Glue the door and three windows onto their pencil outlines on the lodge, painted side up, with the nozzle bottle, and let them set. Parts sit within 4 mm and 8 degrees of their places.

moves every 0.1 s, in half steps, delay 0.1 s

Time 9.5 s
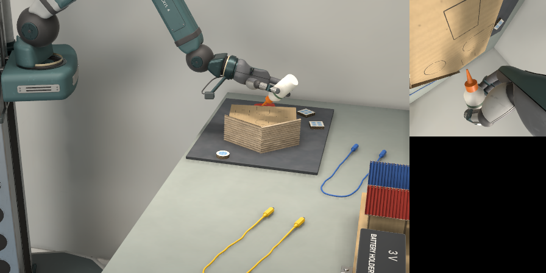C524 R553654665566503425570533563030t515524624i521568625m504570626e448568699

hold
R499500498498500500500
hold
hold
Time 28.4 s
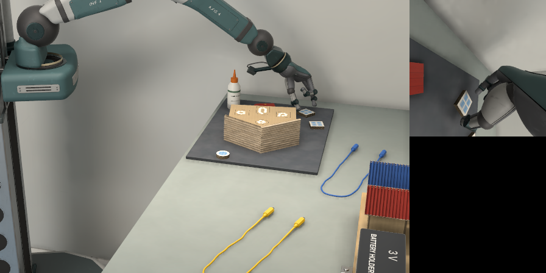C524 R579685723531586460579500561034t515511625i516576625m506543574e466593718

R498512500t500501500i500501500m500500501
R498512500t500502500i500501500
R500512500
R502508500
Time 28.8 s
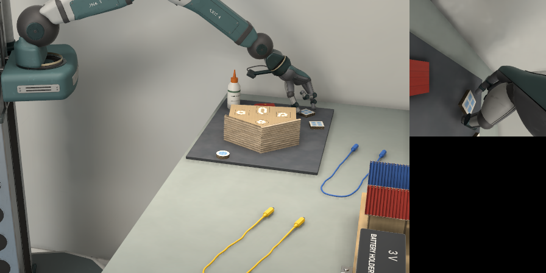C524 R579688723531586460579500561031t515514625i515576625m506543574e466595718

R500506500
R500504500
hold
R500502500
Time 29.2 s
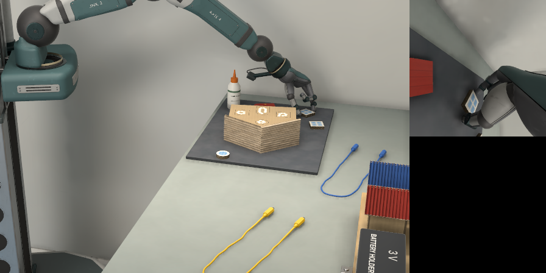C524 R579689723531586460579500561030t515516625i515577625m506543574e467596718

R500504500
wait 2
Rt500505500i500495500
hold
Ri500495500
Rt501505500i500494500
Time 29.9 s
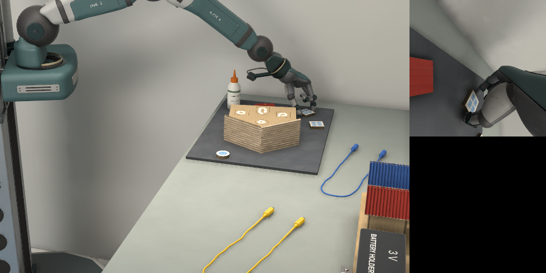C524 R579689723531586460579500561025t514519625i515575626m506543574e467596718

Rt501505500i500494500
Rt501505500i500494500
Rt501501500i501498500
Rt501505499i501494499m500500499
Rt501506499i501493499m500500497
Rt501507499i501492499
Rm500500497
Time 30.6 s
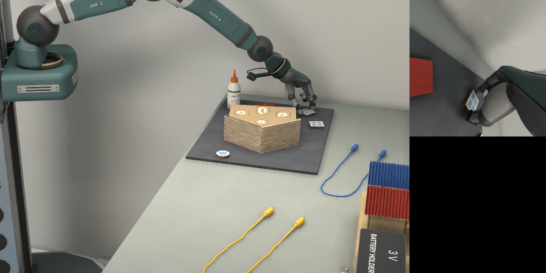C524 R579689723531586460579500561020t514522625i515571626m506543572e467596718

Ri501492498m500500497
hold
R498500500m500500497
R495486497
R488466489502504500500t501506499i500494499m500501498
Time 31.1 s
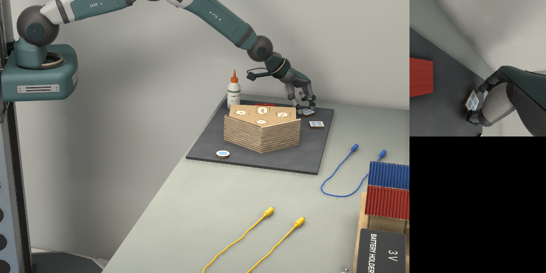C524 R579689723531586460579500561020t515522625i515570625m506543568e467596718

R474444475508510502500t500505499i500495499
R457432460511518505500
R441430448514524508500m500500501
R433438439516528508500
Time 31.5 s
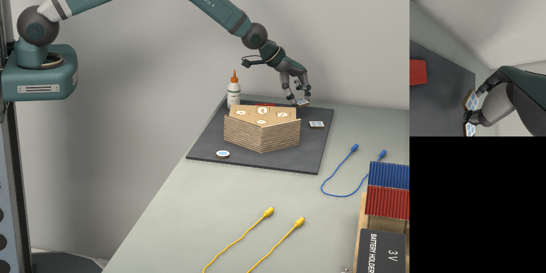C524 R572678717526589463584498554021t515521625i515570625m506544567e462585716

R430448434519530507500
R429458430519532507500
R427466430518534509500t500507499i501494499
R427474430518534509500
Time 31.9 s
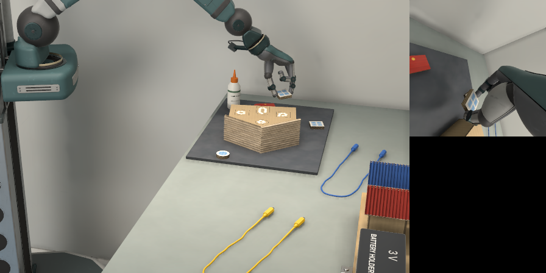C524 R557668704514595471594496534021t515521625i515570625m506544568e452569711

R427480430517534506500m500500499
R429488430517534506500
R431496433517534506500
R435502438515532504500
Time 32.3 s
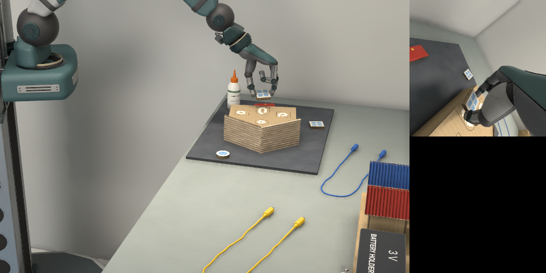C524 R541664691504598481600497509021t514521625i515570625m506544567e442560705

R446508447512526503500t501506499
R457510458510520502500t501505499i501495499
R471514470508516502500m500500501
R483514479504510501500t500505499
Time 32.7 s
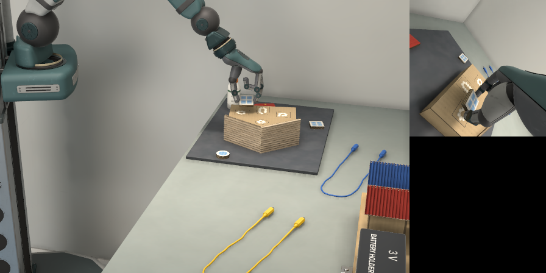C524 R531666682500599489600499491021t515521625i515570625m506544567e436556702

R491510487501504502500t500506499
R497504495
hold
hold
R499508498502502499500
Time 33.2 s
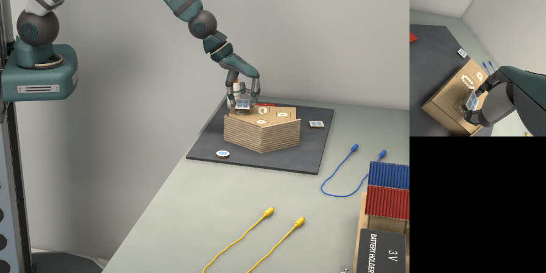C524 R529667680499600491599500488021t515521624i515570625m506544568e436556701

R497514497502504499500
R498516500
R499512504
R500510506
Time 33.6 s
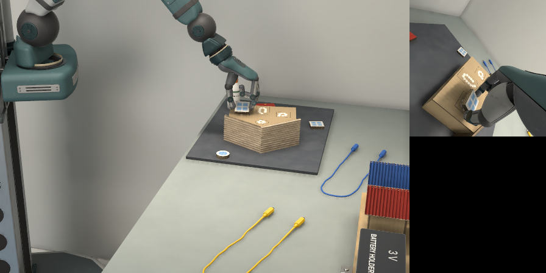C524 R528670680499600492599500486021t515521624i515570625m506544568e437557700

R501508504
R500508502
R500506502
hold
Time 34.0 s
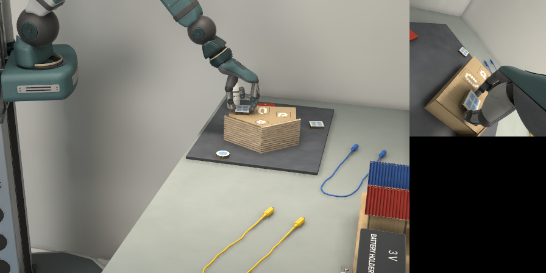C524 R528671680499600492599500487021t515521624i515570625m506544568e438558700

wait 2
Rt500503500i500497500
Rt500501500i500499500
Rt500498500i500502500
Rt500496500i500504500
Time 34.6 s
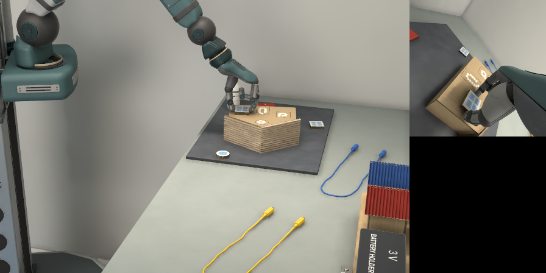C524 R528672681499600492599500487022t514521625i515571626m506544568e438558700

hold
hold
Rt500498500i500502500
hold
Ri500502500
